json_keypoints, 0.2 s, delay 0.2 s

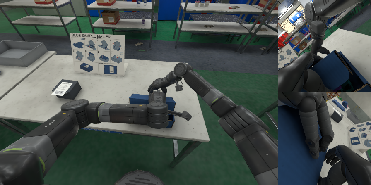R 556 -39 866, 0 0 -100, 6 100 0, 46, tips 15 16 124, 21 78 126, 4 77 125, -12 78 122, -28 80 110. L 444 -46 916, 27 -2 -96, -96 4 -27, 93, tips 16 5 125, 21 -103 125, 4 -102 125, -13 -101 122, -28 -97 106. Base. Head 7 46. Camera 84 10 1404, 67 9 -74, 12 -99 0
{"right": {"points": [556.0, -39.6, 985.5, 554.0, -72.3, 865.4, 557.8, -6.3, 865.6], "thumb": [14.8, 16.3, 124.4], "index": [21.2, 77.6, 126.2], "middle": [4.0, 77.1, 125.5], "ring": [-12.2, 77.8, 121.6], "little": [-28.0, 80.0, 109.6]}, "left": {"points": [411.6, -44.1, 1031.3, 390.0, -43.5, 900.5, 498.3, -48.4, 931.1], "thumb": [16.2, 5.3, 124.8], "index": [20.8, -102.8, 125.2], "middle": [3.9, -102.1, 125.0], "ring": [-12.7, -101.0, 121.8], "little": [-27.9, -97.2, 106.1]}, "base": [0.0, 0.0, 0.000], "head": [0.125, 0.805]}

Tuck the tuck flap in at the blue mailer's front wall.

{"right": {"points": [555.4, -40.2, 984.7, 553.5, -72.4, 864.6, 556.8, -7.6, 864.7], "thumb": [14.6, 16.3, 124.5], "index": [22.0, 75.6, 125.2], "middle": [4.1, 76.9, 125.4], "ring": [-12.2, 77.6, 121.6], "little": [-27.9, 79.8, 109.6]}, "left": {"points": [423.7, -44.1, 1028.7, 408.6, -43.4, 900.6, 499.7, -47.4, 924.6], "thumb": [15.3, -0.3, 125.9], "index": [20.9, -98.8, 126.7], "middle": [4.0, -98.2, 125.7], "ring": [-12.7, -100.8, 121.8], "little": [-28.2, -98.3, 105.5]}, "base": [0.1, 0.2, 0.000]}
